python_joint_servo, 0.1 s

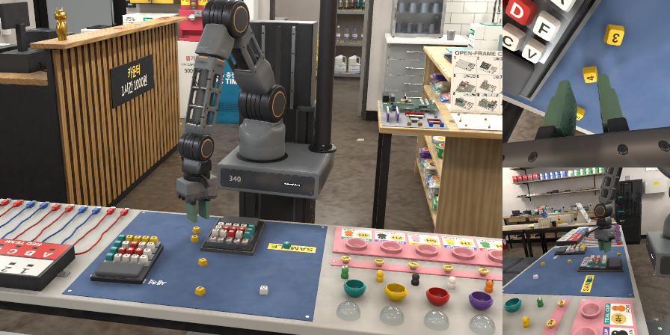R joints 16 30 132 1 18 -70, 376 -90 50, 1 0 -100, 80 -60 0, 26. Torso joints 462. Base. Camera 1700 434 651, -91 -26 -31, -28 96 0
arm.servo_j([0.282, 0.526, 2.298, 0.019, 0.313, -1.224])
arm.gripper.move(0.026)
torso.move(0.462)
base.move(0.000, 0.000, 0.000)

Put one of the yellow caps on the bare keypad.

arm.servo_j([0.283, 0.529, 2.301, -0.009, 0.307, -1.182])
